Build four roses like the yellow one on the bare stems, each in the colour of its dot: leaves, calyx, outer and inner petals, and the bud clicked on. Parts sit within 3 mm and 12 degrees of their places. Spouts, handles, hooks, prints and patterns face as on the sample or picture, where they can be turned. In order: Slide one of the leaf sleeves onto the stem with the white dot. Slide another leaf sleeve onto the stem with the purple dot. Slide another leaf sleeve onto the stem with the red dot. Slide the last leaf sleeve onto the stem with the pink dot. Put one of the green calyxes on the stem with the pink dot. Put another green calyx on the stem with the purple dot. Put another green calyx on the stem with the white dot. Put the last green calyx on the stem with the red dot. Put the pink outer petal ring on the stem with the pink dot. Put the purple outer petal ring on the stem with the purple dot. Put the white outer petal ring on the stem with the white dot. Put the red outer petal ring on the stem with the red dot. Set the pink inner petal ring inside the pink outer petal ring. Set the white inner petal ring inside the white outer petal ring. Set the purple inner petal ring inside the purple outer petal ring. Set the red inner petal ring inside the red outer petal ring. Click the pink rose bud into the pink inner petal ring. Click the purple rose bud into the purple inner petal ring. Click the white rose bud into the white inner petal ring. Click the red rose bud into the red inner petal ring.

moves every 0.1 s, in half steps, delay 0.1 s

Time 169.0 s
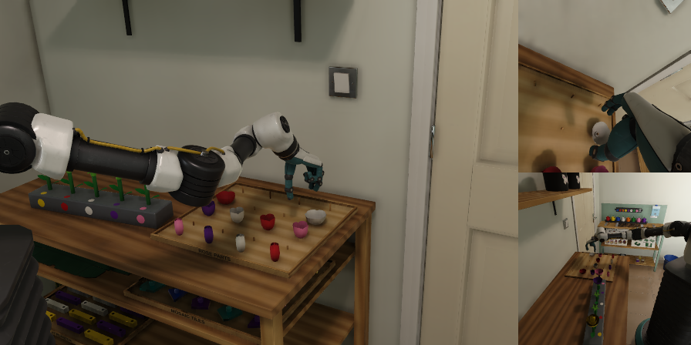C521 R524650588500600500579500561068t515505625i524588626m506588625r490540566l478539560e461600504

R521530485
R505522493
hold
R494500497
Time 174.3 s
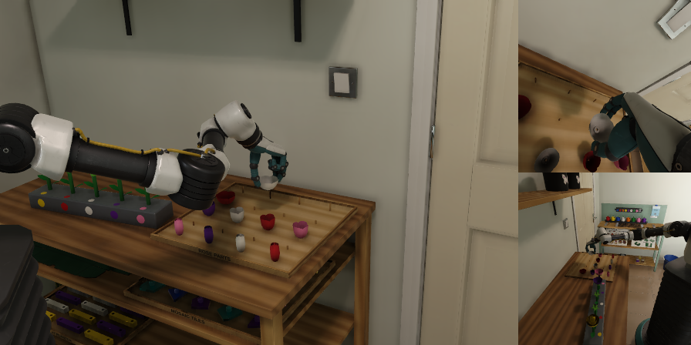C521 R495641597501600500578500563050t515512624i523577625m506577625r491541561l479540555e462600500

R391462533
R391462533500496500500
R389462532
R392462531500496500500
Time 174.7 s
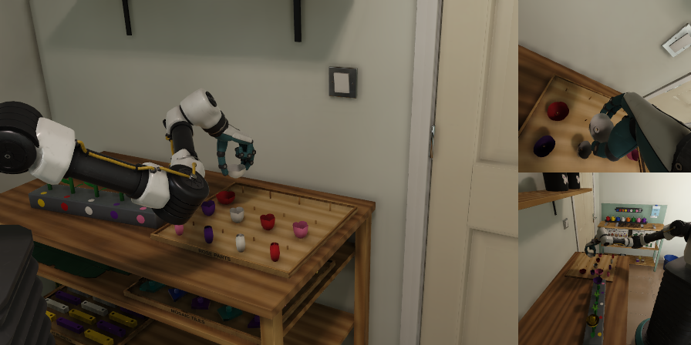C521 R471633605501600500577499564050t515512624i523577625m506577625r491541561l479540555e447615513

R392464529498496500500
R392464527498496500500
R390462527500496500500
R391462525500496500500
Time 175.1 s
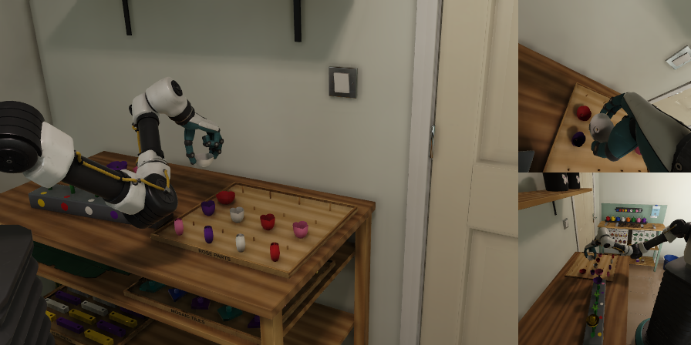C521 R452627610501600500575500566050t515512624i523577625m506577625r491541561l479540555e432622524

R391464525500496500500
R389470522500496500500
R387478522500496500500
R385486522500496500500
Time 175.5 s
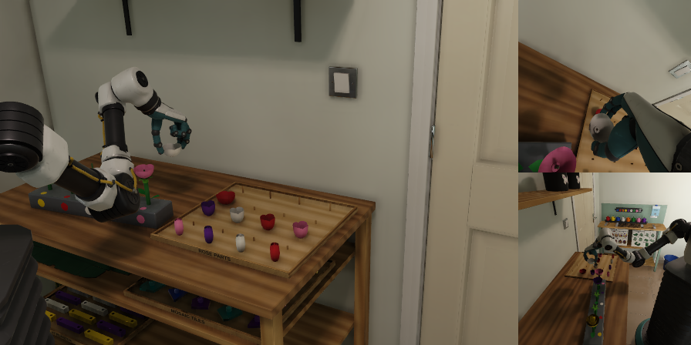C521 R430621615501600500573499568050t515512624i523577625m506577625r491541561l479540555e410624536

R385490522500496500500
R385494520
R386496518500498502500
R384494517500496502500
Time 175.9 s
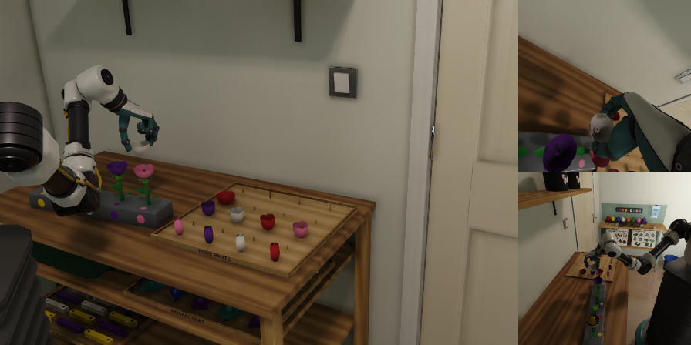C521 R407620619501600500572500570050t515512624i523577625m506577625r491541561l479540555e388622541

R384494517
R388496514500498500500
R396496513500498500500
R413502510
